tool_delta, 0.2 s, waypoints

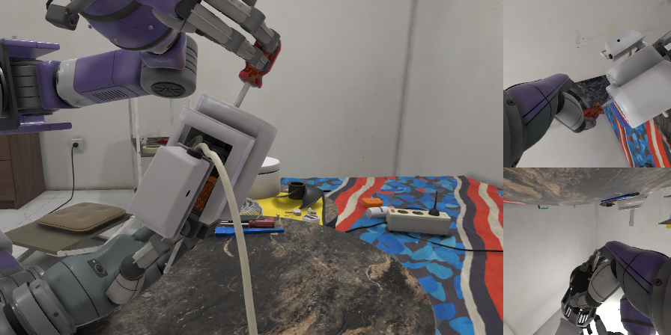R -60 135 342, 72 -69 2, 22 26 94, 75, tips 23 4 124, 21 95 125, 4 94 125, -13 93 121. L 2 -31 365, 79 50 36, -38 -8 92, 19, tips 15 -29 124, 23 -64 125, 6 -63 124, -10 -43 55. Camera 375, 0 23 97, 100 -2 0

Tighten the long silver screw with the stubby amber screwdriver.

R498500502500500500485t498559482i500461497m501480498r501490500 L500501498498498499485t502484496i499509498m500505498r500500500
